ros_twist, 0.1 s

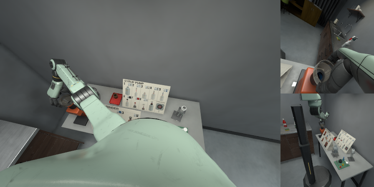R 350 624 302, 0 0 -100, -93 36 0, 83, tips 25 5 149, 30 109 150, 7 107 150, -14 52 67. Base. Head 12 57. Camera 98 15 961, 53 11 -84, 20 -98 0

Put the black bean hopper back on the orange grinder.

twist: {linear: {x: -0.004, y: -0.002, z: 0.000}, angular: {x: 0.01, y: 0.00, z: -0.74}}
gripper: {position: 0.068}
thumb: {thumb_x: 0.000, thumb_y: 0.000, thumb_z: 0.000}
index: {index_x: 0.007, index_y: -0.011, index_z: 0.000}
middle: {middle_x: 0.000, middle_y: 0.000, middle_z: 0.000}
ring: {ring_x: 0.000, ring_y: 0.000, ring_z: 0.000}
cmd_vel: {linear: {x: 0.000, y: 0.000}, angular: {z: 0.00}}
head: {pan: 0.00, tilt: 0.00}
